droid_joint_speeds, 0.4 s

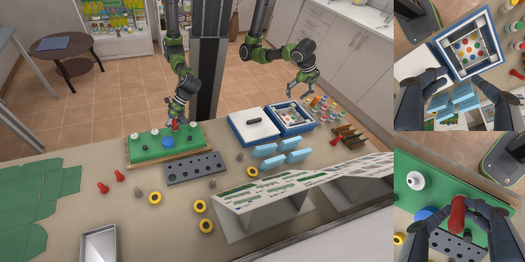R joints -10 -5 107 -39 -81 -126, 469 -234 110, -1 -11 -99, -68 73 -7, 19, tips 0 -20 146, 12 17 147, -12 14 146. L joints 20 -6 129 -29 -93 -141, 396 390 217, 0 0 -100, 37 93 0, 44, tips 0 31 145, 12 -30 147, -12 -30 147. Torso joints 773. Base. Camera 1077 -208 814, -62 9 -78, 9 99 4

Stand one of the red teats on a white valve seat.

[0.00, -0.01, 0.01, 0.00, 0.00, 0.00, 0.68, 0.000, -0.021, 0.000, 0.000, 0.030, -0.001, 0.000, 0.036, 0.000, 0.00, -0.01, 0.01, 0.00, 0.00, 0.00, 0.65, 0.000, 0.000, 0.000, 0.000, 0.000, 0.000, 0.000, 0.000, 0.000, 0.000, 0.000, 0.000, 0.000]
